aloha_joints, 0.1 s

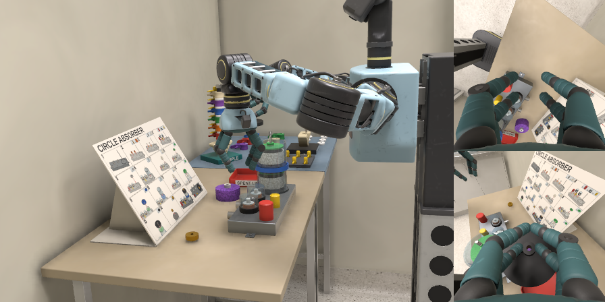R joints 51 74 -38 126 -72 52 -111, 460 -135 271, 38 76 -53, 90 -44 0, 0, tips 19 -5 131, 19 8 130, -19 16 131, -19 -18 131. L joints 128 79 -110 126 -74 100 76, 363 298 219, 0 0 -100, 88 47 0, 33, tips 19 25 131, 19 -24 131, -19 -25 131, -19 25 131. Torso joints 700. Base. Camera 69 1327 506, 29 -93 -23, -96 -29 -5
[2.236, 1.370, -1.918, 2.198, -1.287, 1.746, 1.323, 0.30, 0.019, 0.025, 0.131, 0.019, -0.024, 0.131, -0.019, -0.025, 0.131, -0.019, 0.025, 0.131, 0.898, 1.296, -0.668, 2.193, -1.252, 0.902, -1.932, 0.00, 0.019, -0.005, 0.131, 0.019, 0.008, 0.130, -0.019, 0.016, 0.131, -0.019, -0.018, 0.131, 0.700, 0.000, 0.000, 0.000]

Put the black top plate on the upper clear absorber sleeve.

[2.237, 1.371, -1.917, 2.198, -1.287, 1.746, 1.323, 0.30, 0.019, 0.026, 0.131, 0.019, -0.024, 0.131, -0.019, -0.025, 0.131, -0.019, 0.024, 0.131, 0.948, 1.226, -0.649, 2.272, -1.167, 0.991, -1.956, 0.00, 0.019, -0.002, 0.130, 0.019, 0.005, 0.129, -0.019, 0.012, 0.130, -0.019, -0.013, 0.130, 0.700, 0.000, 0.000, 0.000]
